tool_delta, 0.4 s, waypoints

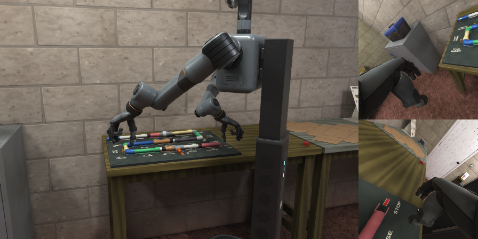R 280 466 1553, 8 100 1, 99 -8 13, 56, tips 17 10 124, 27 83 125, 6 83 125, -13 40 67. L -223 358 1167, 0 100 -1, 94 0 -34, 56, tips 16 -11 123, 27 -83 124, 6 -83 124, -13 -40 67. Base. Camera 543, 0 23 97, 100 0 0

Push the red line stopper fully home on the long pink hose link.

R513648512493499513499t500500500i500500500m500500500r500500500 L500500500500500500501t500500500i500500500m500500500r500500500 B500500500
